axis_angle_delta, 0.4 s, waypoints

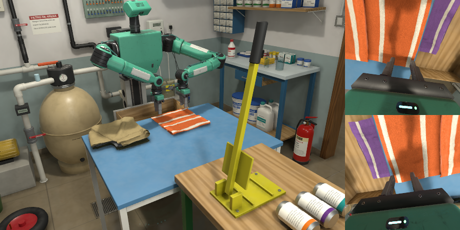R 451 -48 878, 0 0 -100, 100 -1 0, 44. L 453 144 878, 1 1 -100, -100 0 -1, 44. Base. Camera 1970 -732 1586, -81 42 -41, 48 88 -5

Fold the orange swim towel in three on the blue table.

right position: -0.8 -0.7 -4.0
left position: -0.9 -0.3 -4.0
base: 0.0 0.0 0.0
